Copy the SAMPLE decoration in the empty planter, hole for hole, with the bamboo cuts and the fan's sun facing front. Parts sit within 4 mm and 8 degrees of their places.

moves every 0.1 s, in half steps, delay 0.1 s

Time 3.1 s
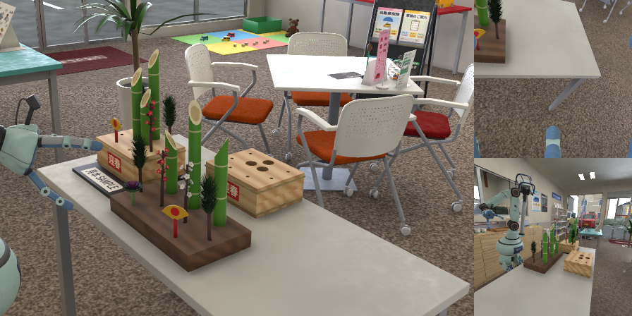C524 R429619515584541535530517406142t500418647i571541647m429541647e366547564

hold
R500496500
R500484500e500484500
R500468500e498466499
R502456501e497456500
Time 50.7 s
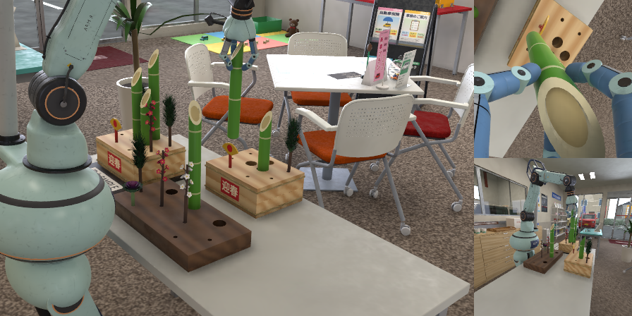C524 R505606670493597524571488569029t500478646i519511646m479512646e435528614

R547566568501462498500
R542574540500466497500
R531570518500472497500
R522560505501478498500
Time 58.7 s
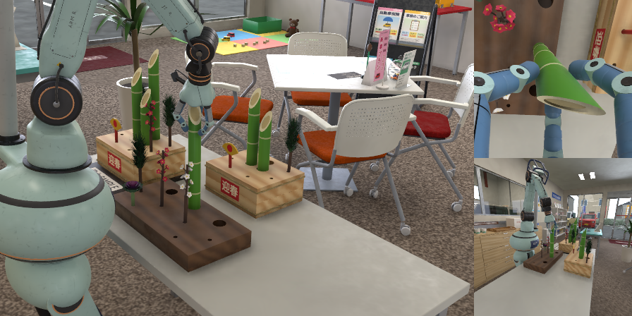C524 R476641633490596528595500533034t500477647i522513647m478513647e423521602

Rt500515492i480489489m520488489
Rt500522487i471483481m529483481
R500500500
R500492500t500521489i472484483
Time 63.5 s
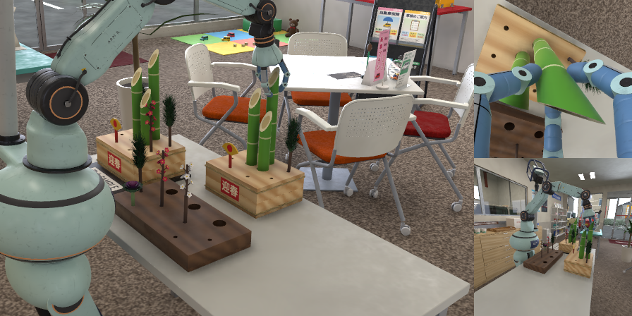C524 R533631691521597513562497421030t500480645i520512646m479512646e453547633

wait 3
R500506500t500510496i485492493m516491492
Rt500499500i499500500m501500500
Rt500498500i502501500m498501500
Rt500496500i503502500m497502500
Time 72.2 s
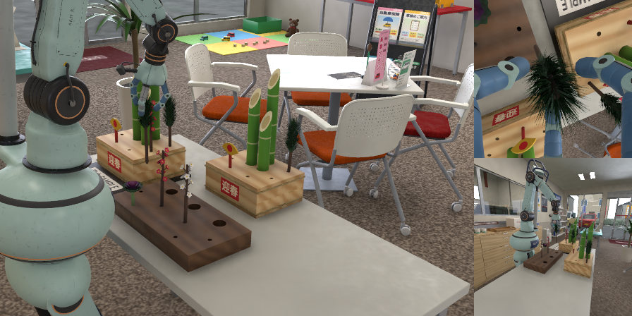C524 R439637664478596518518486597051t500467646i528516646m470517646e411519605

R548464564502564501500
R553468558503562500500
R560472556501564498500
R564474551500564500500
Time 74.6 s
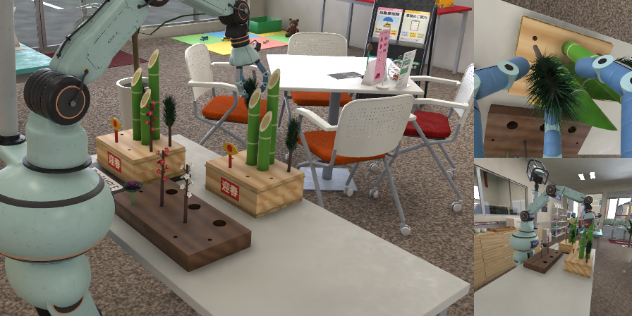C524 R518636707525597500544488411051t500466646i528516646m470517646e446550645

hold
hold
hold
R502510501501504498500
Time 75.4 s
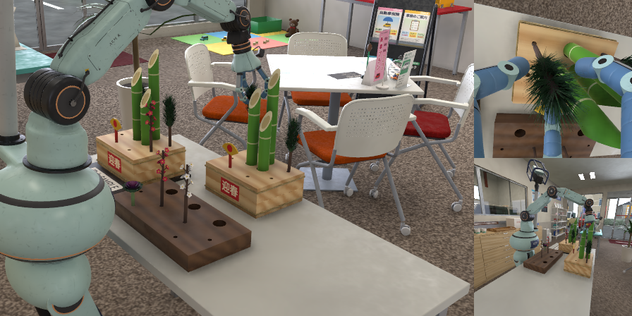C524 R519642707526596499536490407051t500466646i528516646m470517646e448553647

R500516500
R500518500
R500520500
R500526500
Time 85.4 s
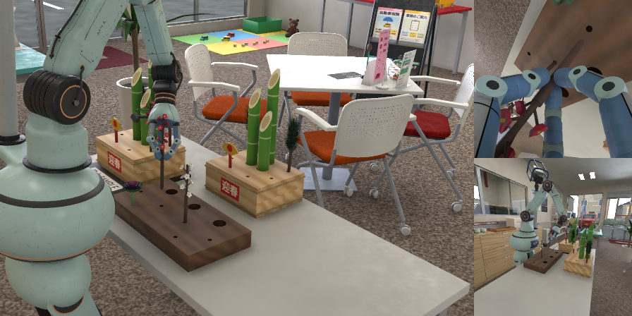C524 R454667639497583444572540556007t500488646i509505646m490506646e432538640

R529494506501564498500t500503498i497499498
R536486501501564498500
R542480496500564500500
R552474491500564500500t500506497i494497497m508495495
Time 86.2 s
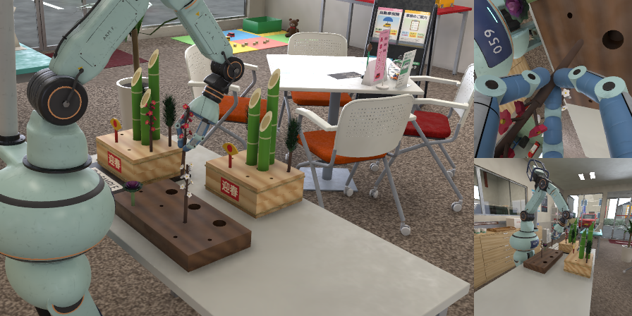C524 R472657638454584472588539472006t500488646i508505645m490506646e450541627

R577450470500564497500
R578448469500564500500t500508496i492496495m511493493
R578448472500564500500t500507497i493496497m510493494
R578448472498564499500i494497497m509494494
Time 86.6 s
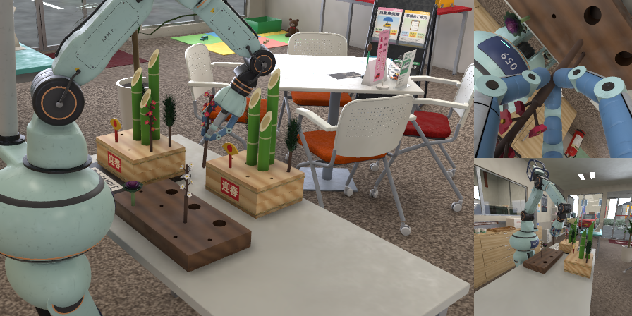C524 R488646633447585496565538434006t500488646i508505645m490506646e456541616

R577448470498564499500t500506497
R576450472500564497500i495498497m508494495
R574452473500564497500t500505498i496498498m507495496
R569458480498564499500
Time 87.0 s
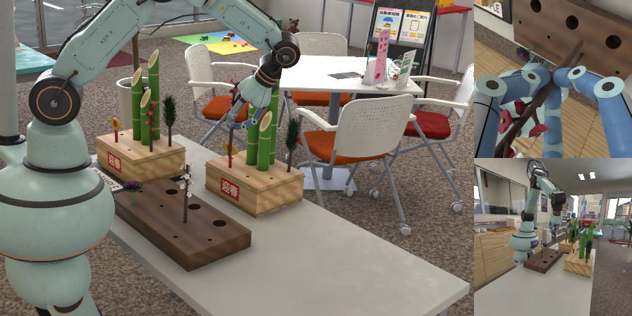C524 R506635628453586521527537411006t500488646i508505646m490506646e459541605

R566468487500564500500
R559480497500564500500
R556490505498564499500i496498498
R547504516498564499500i497499499m506495496
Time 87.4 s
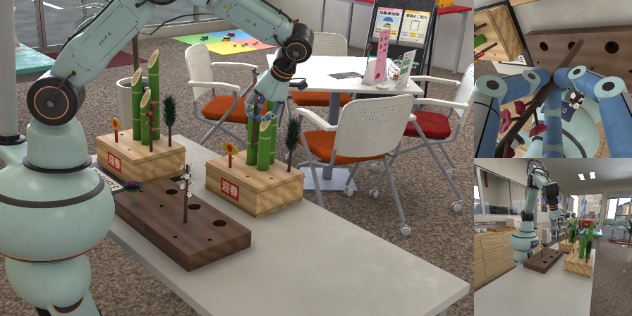C524 R520629626467586540482536408007t500488646i509505646m490506646e461542599

R541516526498564499500t500504498
R533532538498564499500i498499499
R526548550498564499500m506496497
R517564564498564499500
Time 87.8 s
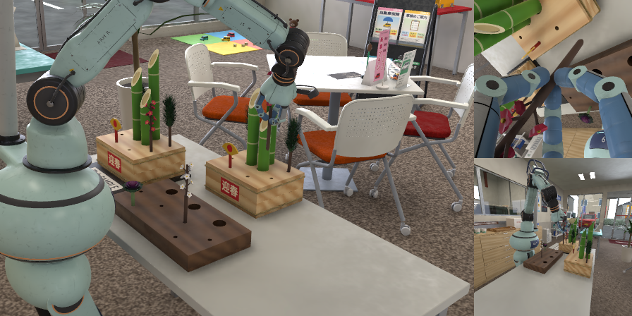C524 R529633633489586549441534427007t500488646i509505646m490506646e459541599

R512578573497564497500m506495496
R507580573497558497500
R503572568498552499500
R502562557498544499500
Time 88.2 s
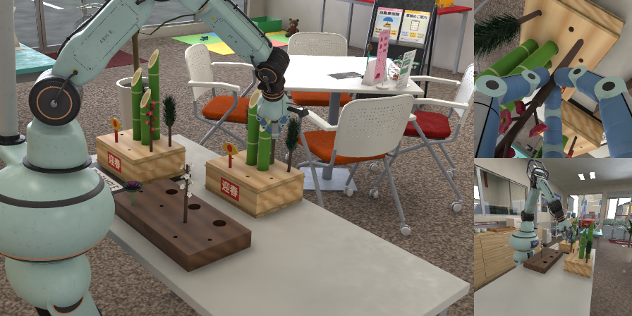C524 R533649648512587548415533460007t500488646i509505646m490506646e459541606

R502552548498536499500t499505498i497499499m507495496
R501542540498528499500
R500532531500522497500
R499520517500514497500m506495496
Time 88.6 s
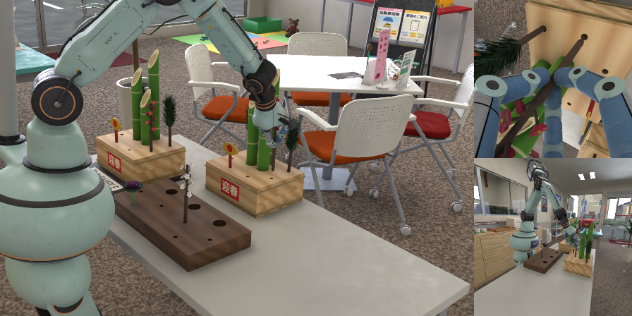C524 R534660658523587543407533482007t500488646i509505646m490506646e460544613

hold
R500500500500500500500t499504498i498499499
Rm505495497
hold
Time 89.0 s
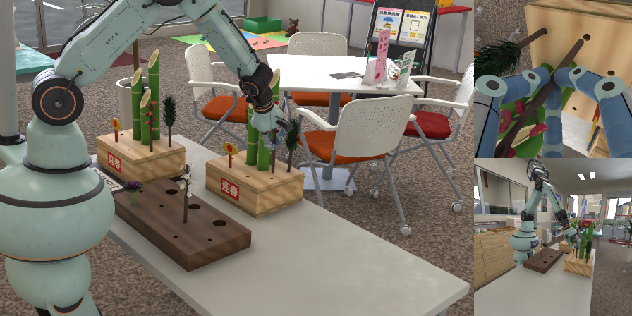C524 R534662659526587542407534486007t500488646i509505646m490506646e460545615

hold
R500512503499502502500
R499524504497502503500
R499522504497502503500
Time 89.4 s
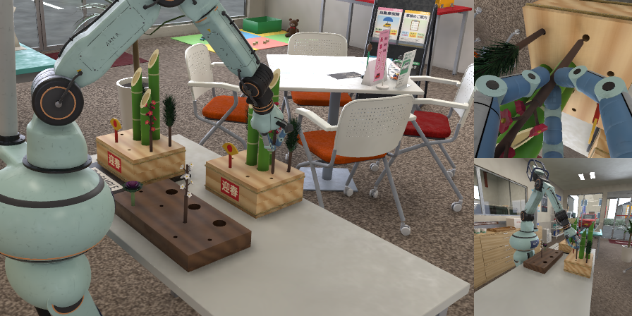C524 R534663659525588541407533487007t500488646i509505646m490506646e461546616

R499516502
R497516500
R500522500
R500528500
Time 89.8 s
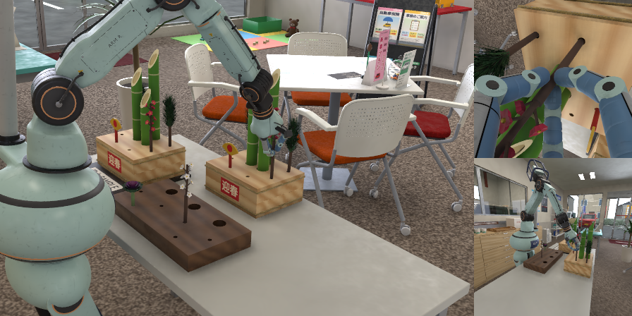C524 R534667660525588540406532487007t500488646i509505646m489506646e463548617

R500532500
R500532500
R500532500
R500532500
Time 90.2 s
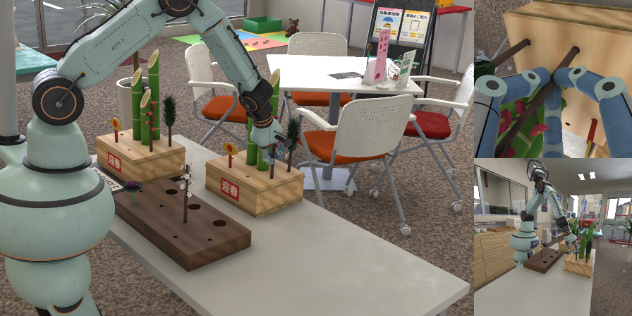C524 R534674660524588540406532487007t500488646i509505646m489506646e466552618

R500530500
R498518499
R500506500
Rt499505498m507495496
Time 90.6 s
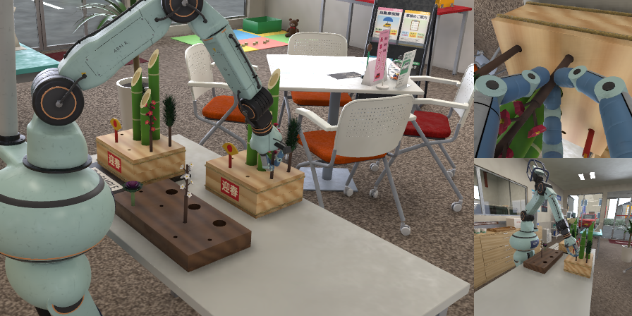C524 R534679660525588540406532487007t500487646i509505646m489505646e468555619

R500502500t499505497
Rt500504498m506496497
Rt500501499i499500500m502499499
Rt500499500i501501500m499501500
Rt500497500i503502500m497502500
Rt500495500i505503500m496503500
Rt500491500i509505501m492505500
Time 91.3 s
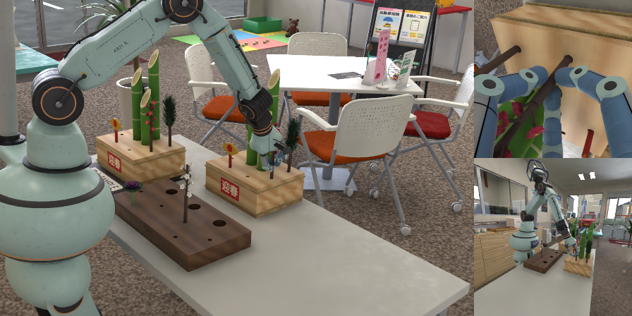C524 R534679660525588540406532487012t500485646i510506646m487506646e468555619

Rt500493500i508505501m494504500
hold
R500500497t500499500
R496496483
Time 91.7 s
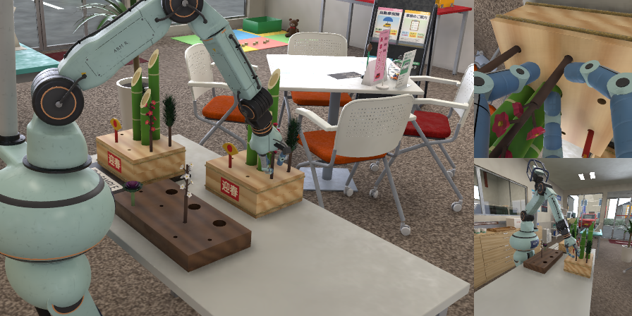C524 R534679660525588540406532487028t500477646i519511646m481510646e468555619

R493490465
R490476453
R489462441
R487460424502500501500
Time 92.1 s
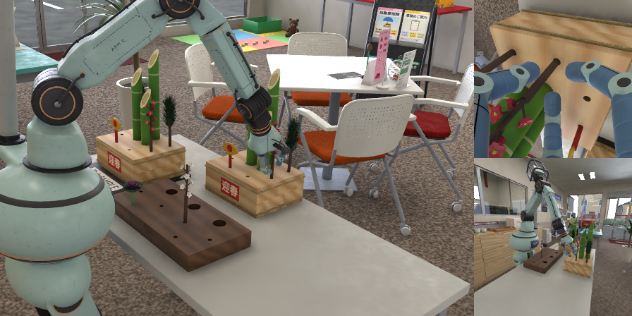C524 R532676652525588540406532487029t500477646i519511647m481511646e467552615

R486466410
R487480406503500500500
R489492413504500498500
R491500430
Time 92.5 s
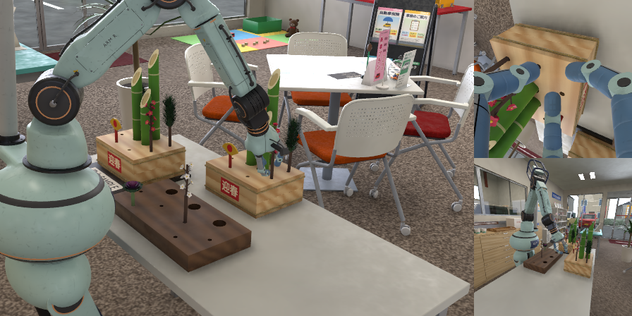C524 R529669633525587542406533488029t500477646i519511647m481511646e463545604

R494500448
R496502471500500500500
hold
hold
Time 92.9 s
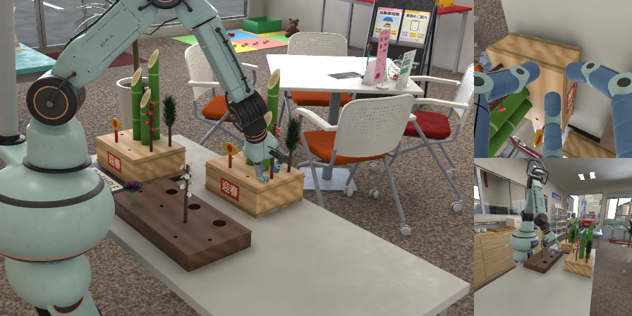C524 R528669623526586543407534489029t500477646i519511647m481511646e463544598

hold
hold
hold
hold
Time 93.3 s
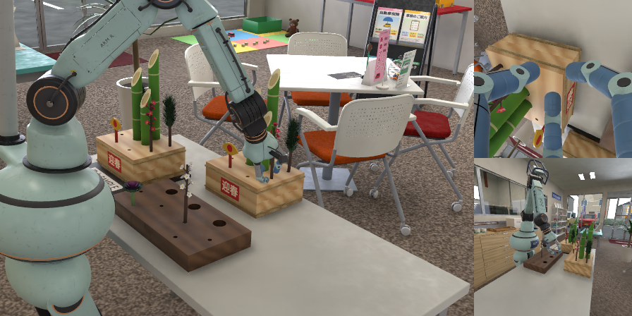C524 R528669624526587543407534489029t500477646i519511647m481511646e463544598

hold
hold
hold
hold
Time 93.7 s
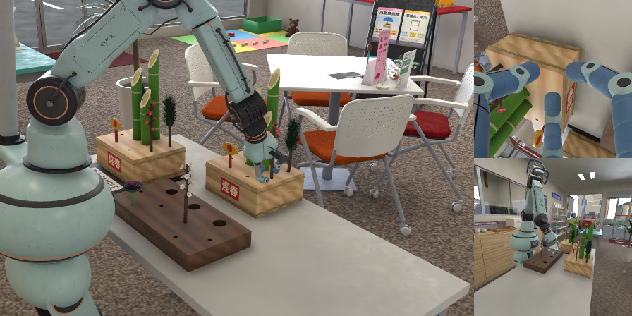C524 R528669624526587543407534489029t500477646i519511647m481511646e463544598

done
